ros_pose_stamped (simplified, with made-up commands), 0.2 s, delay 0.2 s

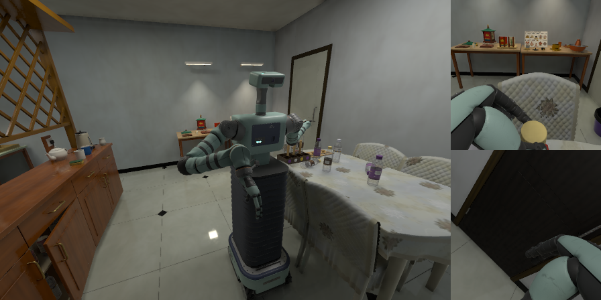R 466 -275 279, 0 0 -100, 100 0 0, 81, tips 13 -10 103, 18 89 104, 3 90 105. L -437 727 277, -26 67 -69, 94 35 -1, 16, tips 12 -19 104, 13 -56 105, 6 -38 53. Base. Camera 932 -512 675, -91 27 -31, 30 95 -4
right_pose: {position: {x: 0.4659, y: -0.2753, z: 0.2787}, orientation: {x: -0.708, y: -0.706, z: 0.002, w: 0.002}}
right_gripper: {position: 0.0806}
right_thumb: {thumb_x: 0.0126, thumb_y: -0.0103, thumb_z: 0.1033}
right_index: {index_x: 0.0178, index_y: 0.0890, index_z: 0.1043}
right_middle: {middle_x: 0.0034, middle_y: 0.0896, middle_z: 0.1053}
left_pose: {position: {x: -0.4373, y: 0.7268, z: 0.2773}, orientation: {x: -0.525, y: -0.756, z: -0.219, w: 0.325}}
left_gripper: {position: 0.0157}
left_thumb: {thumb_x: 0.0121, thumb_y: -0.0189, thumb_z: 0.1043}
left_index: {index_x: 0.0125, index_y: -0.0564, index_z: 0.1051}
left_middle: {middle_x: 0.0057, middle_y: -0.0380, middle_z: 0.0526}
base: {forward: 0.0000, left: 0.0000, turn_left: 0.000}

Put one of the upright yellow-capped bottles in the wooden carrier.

right_pose: {position: {x: 0.4660, y: -0.2752, z: 0.2787}, orientation: {x: -0.708, y: -0.706, z: 0.002, w: 0.002}}
left_pose: {position: {x: -0.4367, y: 0.7264, z: 0.2422}, orientation: {x: -0.525, y: -0.756, z: -0.219, w: 0.325}}
left_gripper: {position: 0.0004}
left_thumb: {thumb_x: 0.0135, thumb_y: -0.0313, thumb_z: 0.1015}
left_index: {index_x: 0.0143, index_y: -0.0444, index_z: 0.1019}
left_middle: {middle_x: 0.0057, middle_y: -0.0380, middle_z: 0.0525}
base: {forward: -0.0001, left: -0.0001, turn_left: 0.000}
